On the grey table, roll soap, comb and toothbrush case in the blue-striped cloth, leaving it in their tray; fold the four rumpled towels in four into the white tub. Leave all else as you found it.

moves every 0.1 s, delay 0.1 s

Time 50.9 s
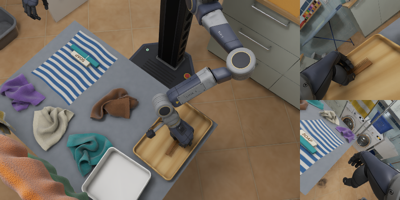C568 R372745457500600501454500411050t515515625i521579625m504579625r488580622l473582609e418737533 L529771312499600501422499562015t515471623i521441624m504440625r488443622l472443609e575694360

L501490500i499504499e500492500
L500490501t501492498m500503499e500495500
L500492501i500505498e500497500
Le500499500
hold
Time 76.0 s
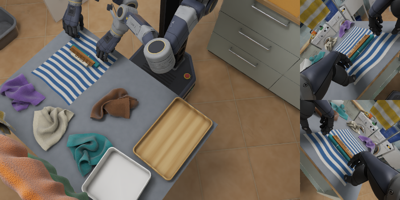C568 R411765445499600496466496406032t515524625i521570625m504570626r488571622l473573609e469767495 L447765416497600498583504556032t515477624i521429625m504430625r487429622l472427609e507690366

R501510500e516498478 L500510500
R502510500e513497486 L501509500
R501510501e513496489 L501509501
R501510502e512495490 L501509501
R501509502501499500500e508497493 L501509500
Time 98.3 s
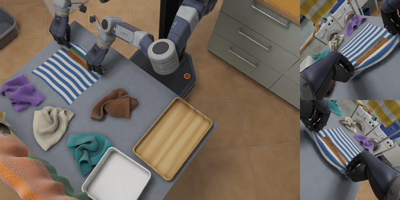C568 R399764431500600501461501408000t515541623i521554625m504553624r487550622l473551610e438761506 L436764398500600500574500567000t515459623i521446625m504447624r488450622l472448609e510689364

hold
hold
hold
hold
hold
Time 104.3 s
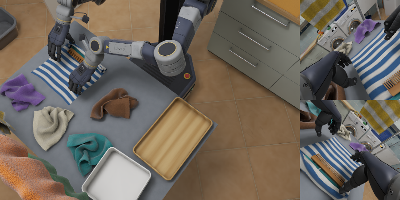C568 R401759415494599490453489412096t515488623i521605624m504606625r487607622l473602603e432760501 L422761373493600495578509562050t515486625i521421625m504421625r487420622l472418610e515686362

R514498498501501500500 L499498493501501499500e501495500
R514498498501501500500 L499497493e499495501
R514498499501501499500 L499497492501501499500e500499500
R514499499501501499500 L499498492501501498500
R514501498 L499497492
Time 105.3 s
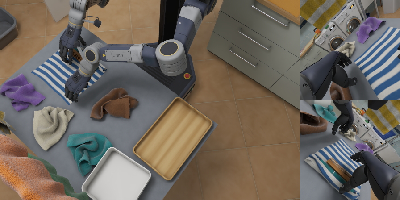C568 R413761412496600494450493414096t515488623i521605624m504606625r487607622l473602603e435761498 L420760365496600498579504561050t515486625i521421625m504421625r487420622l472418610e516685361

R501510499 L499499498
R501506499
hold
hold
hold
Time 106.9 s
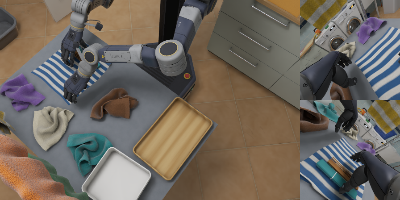C568 R414765412496600494450493414096t515488623i521605624m504606625r487607622l473602603e439763499 L420759364496600498579504561050t515486625i521421625m504421625r487420622l472418610e516685361

R502499501t500506501i500491501m500492500r500493500l500494503 L500498497499507499500t500497500i500501500r500502500l500502500
R502499501501501499500t500512501i500485501m500487500r500488500l500489505 L499497495498514498500t500491499i500504500m500502500
R503500501501502499500t500513501i500487500m500487500r500489500l500489505 L500497493498517498500t500496499i500502500m500501500
R503500501501502499500t500513500i500490500m500487500r500489500 L500498493498517498500t500501500m500502500e508501497
R503499501501502499500t500506500i500495500m500495500r500490500l499498501 L500497494498517499500e505500498
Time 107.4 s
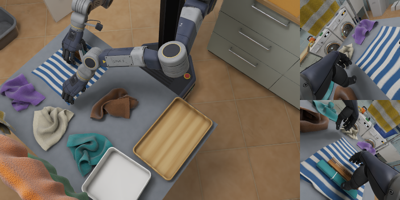C568 R414765412497600495449494414076t515500624i521590625m504593625r487595622l473590609e439763498 L419759361498600496590503544042t515480624i521424625m504422625r488422622l472420610e518686360

R502499501t500506500m500495500r500495500 L500496494498517499500
R503500502500502500500t500509500i500495500m500498500r500497500l500499500 L500497494498517499500
R503500502500502500500t500502500i500499500 L500498495498516499500
R503500501501502499500 L500498496498516499500
R503500501 L500499497497517499500
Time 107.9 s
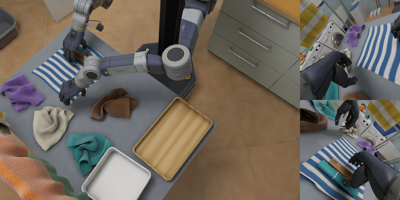C568 R416765412498600496446496416061t515510624i521584625m504586625r487587622l473588609e438763498 L419757358499600493599502514045t515483624i521423625m504423625r488422622l472420610e521689359

R502500502501501500500 L499499497496517499500
R503500502501501500500 L499499497496517500500
R503500502500501499500 L499500499496517500500e499510501
R503501502500501499500e500499501 L499501499496516501500
R503501502501501500500 L498500500496516501500
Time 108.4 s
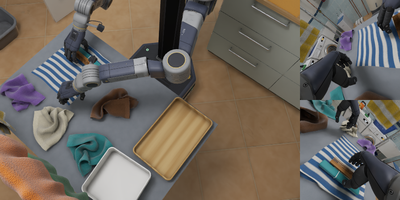C568 R417766413499600497444497417063t515508624i521585625m504586625r487587622l472588609e437763497 L418758356497599487598501482045t515483624i521423625m504423625r488422622l472420610e521695359

R503500502501501500500 L499500500496516501500
R503501503500502500500 L499502500496517501500
R503500502 L499501500496516501500
R502500501 L500501501497510501500
R501500501
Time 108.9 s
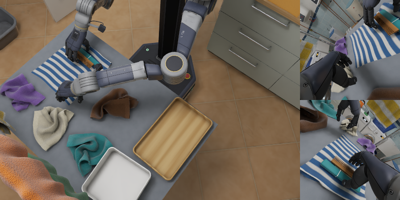C568 R418766414499600498442498419063t515508624i521585625m504586625r487587622l472588609e439763498 L416758355490598482589500454045t515483624i521423625m504423625r488422622l472420610e519701360

L501499500
hold
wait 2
R501503501
R501507501
R501509501
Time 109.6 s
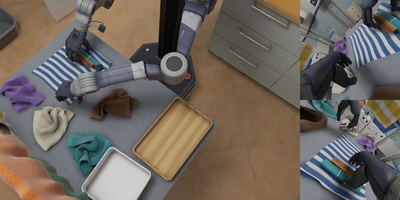C568 R418767414499600498442498419063t515508624i521585625m504586625r487587622l472588609e440764498 L416758355490598481588500453045t515483624i521423625m504423625r488422622l472420610e519701360

R501509500501500500500
R501508500
R501507501
R500504501
hold
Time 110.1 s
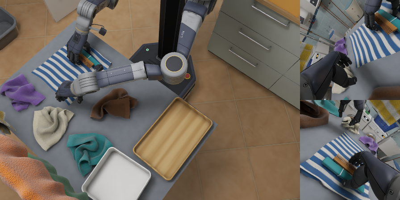C568 R418772414499600499442499419063t515508624i521585625m504586625r487587622l472588609e446765499 L416758355490598481588500453045t515483624i521423625m504423625r488422622l472420610e519701360

hold
hold
Rt500508500i500492500m500492500r500492500l500492500
Rt500512500i500488500m500488500r500488500l500488500
Rt500499500i500488500m500488500r500488500l500489500
Rt500499500i501500500m500499500r500495500l500496500
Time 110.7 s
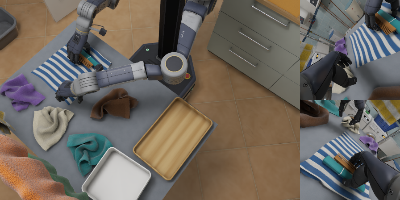C568 R418772414499600499442499419051t515514624i521578626m504579625r487580622l473580610e446765499 L416758355490598481588500453045t515483624i521423625m504423625r488422622l472420610e519701360

Rt500505500i500500499m500504500
Rt501512499i500498499m500503500
Rt501515498i500494499m500499499
Rt501512498i500493499
Rt500513498i500489499m500495500r500497499l500497500
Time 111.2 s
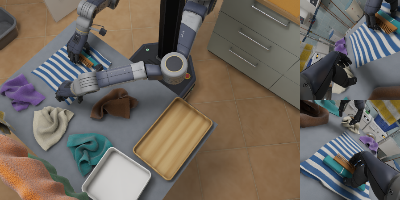C568 R418772414499600499442499419047t515516624i521578625m504578625r487575622l473576610e446765499 L416758355490598481588500453045t515483624i521423625m504423625r488422622l472420610e519701360

Rt500513498i499488499r500496499
Rm500496500
hold
R501500501t501515498i500490498m500498499
hold
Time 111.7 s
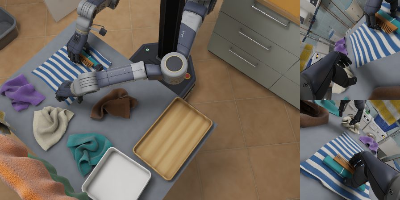C568 R418772414499600499442499419046t515515624i521576626m504576625r487574621l472573610e446765499 L416758355490598481588500453045t515483624i521423625m504423625r488422622l472420610e519701360

hold
Rt500515498
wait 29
Rr501498500
hold
hold
Rr500498500
hold
hold
Rt501515498
hold
hold
hold
R501496500
R500493500
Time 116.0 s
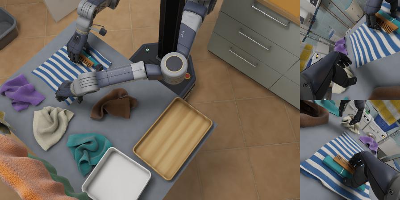C568 R418772414499600499442499419046t515515624i521576625m504576625r488574622l472573610e446765499 L416758355490598481588500453045t515483624i521423625m504423625r488422622l472420610e519701360

R498492499r500497499
R497493497
R493495493
R489497490r500498500
R487498488
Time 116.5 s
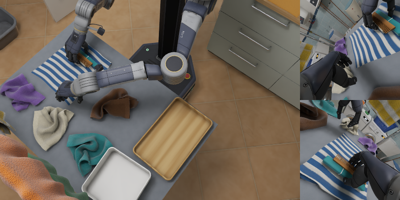C568 R416769412499600499442499419046t515515624i521576625m504576625r487573621l472573610e439763497 L416758355490598481588500453045t515483624i521423625m504423625r488422622l472420610e519701360

R486499487
R486499486e479490493
R486499486
R485499487
R486499487
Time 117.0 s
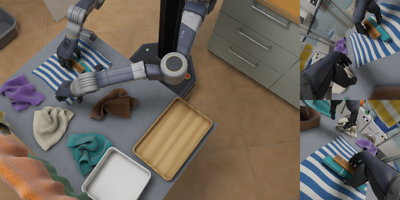C568 R408769404499600499442499419046t515515624i521576625m504576625r487574622l472573610e428758493 L416758355490598481588500453045t515483624i521423625m504423625r488422622l472420610e519701360

R489500489
R491501491499500500500
R494503494
R497504497
R499505499
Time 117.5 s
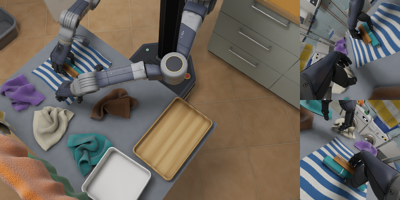C568 R402770398500600499442499419046t515515624i521576625m504576625r487574622l472573610e423755490 L416758355490598481588500453045t515483624i521423625m504423625r488422622l472420610e520701360

R500505500t500515498
R501503501
R501501501
hold
hold
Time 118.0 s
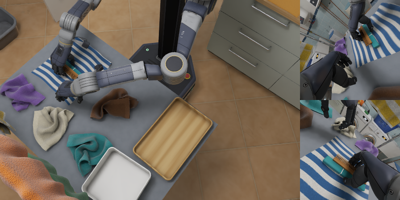C568 R401772398499600499442499419046t515515624i521577625m504576625r487574622l472573610e424756490 L416758355490598481588500453045t515483624i521423625m504423625r488422622l472420610e520701360

Rt501513498i500492499
Rt500505500i500497500m500499500r500499500
Rt500499500i500501500m500501500r500501500l500501500
Rt500498500i500502500m500502500r500502500l500502500
Rt500497500i500503500m500503500r500503500l500504500
Rt500496500i500504500m500504500r500504500l500505500
Rt500491500i500509500m500510500r500513500l500514500
Rt500493500i500508500m500509500l501511500
Rt500496500
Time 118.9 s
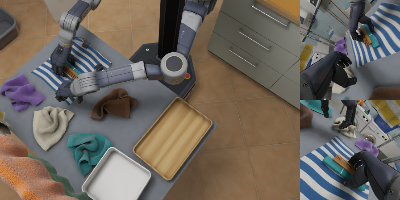C568 R401772398499600499442499419058t515509624i521583625m504582625r487581622l472582610e424756490 L416758355490598481588500453045t515483624i521423625m504423625r488422622l472420610e519701360

Rl500503499
hold
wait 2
R501488500
R500478500500499500500
R495474500500494501500 L499499502
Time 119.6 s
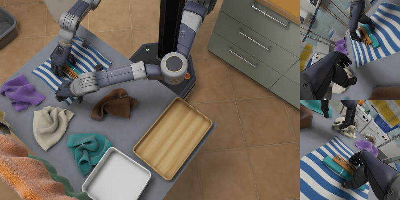C568 R401770398499600499442499419068t515505624i521588625m504588625r487589622l473589609e424756489 L416758355490598481588500453045t515483624i521423625m504423625r488422622l472420610e519701360

R490475500501489501500e478484498 L498500502500501500500
R486483501501486501500e480485502 L497500503500502500500
R486491501500485502500 L497500503500503501500
R491496500500490501500
L501499501
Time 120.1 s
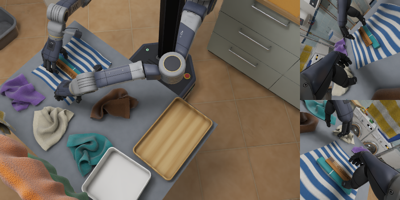C568 R396760398497600499459498409068t515505624i521588625m504588625r487589622l473590609e415749489 L414759356489598482587501451045t515483624i521423625m504423625r488422622l472420610e518702361

hold
R502500501
L501499501
hold
hold
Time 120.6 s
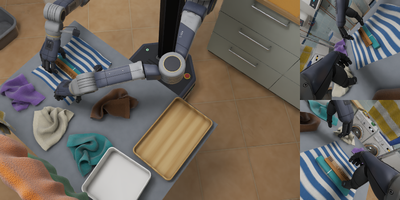C568 R395760398497600499462498407068t515505624i521588625m504588625r487589622l473590609e414748489 L414758356488598482587501450045t515483624i521423625m504423625r488422622l472420610e518702361

L501499501
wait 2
R494499500500493501500t500508500i500492500m500492500r500492500l500493500 L499499502500501500500r500501500l500501500
R487498500500486502500t500502500i500499500m500499500r500494500l500495500 L497499503500502500500
R483498500500483502500t500507500i500497500m500499500r500494500l500495500 L497500504500502501500
R484498500501483502500i500495500m500495500r500495500l500497500 L497500504500502501500
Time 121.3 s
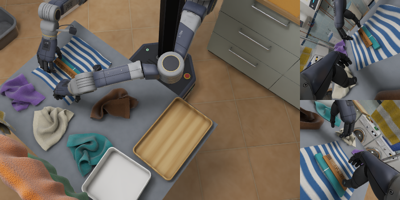C568 R391760397496600499475498403061t515509625i521584626m504584625r487583622l473584609e412747490 L413758357488598482586501449045t515483624i521423625m504423625r488423622l472421610e517702361

R484497500501483502500i500495500m500495500r500495500l500496500 L497500503500503501500
R484497500500483502500t500504500i500495500m500495500 L497500503500503501500
R484498500500483501500t500501500i500499500m501500500 L497500503500502501500
R485498500500484502500t500505500i500497500m500499500 L497500503500502501500
R485498500500484502500t500502500i500498500m500497500 L497500503500503501500
